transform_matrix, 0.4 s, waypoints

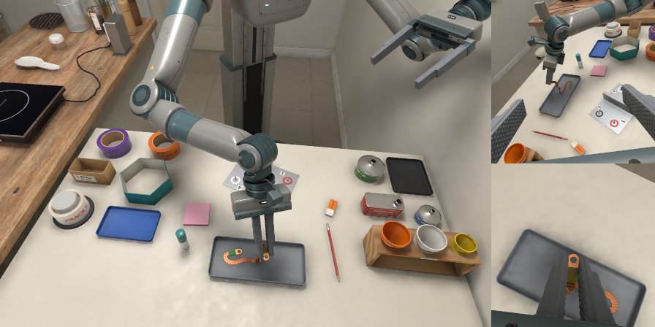R 743 -406 120, 44 -12 -89, -26 -97 0, 14. L 603 12 421, 1 -88 -48, -99 5 -13, 128. Camera 985 -588 813, -57 30 -77, 46 89 0
right matrix: 0.859 -0.257 0.443 0.743 -0.228 -0.966 -0.118 -0.406 0.458 0.000 -0.889 0.120; gripper: 0.014
left matrix: -0.138 -0.990 0.013 0.603 -0.474 0.055 -0.879 0.012 0.870 -0.127 -0.477 0.421; gripper: 0.128

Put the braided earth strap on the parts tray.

right matrix: 0.857 -0.255 0.448 0.762 -0.226 -0.967 -0.118 -0.360 0.463 0.000 -0.886 0.044; gripper: 0.000
left matrix: -0.138 -0.990 0.013 0.603 -0.472 0.054 -0.880 0.012 0.870 -0.128 -0.475 0.421
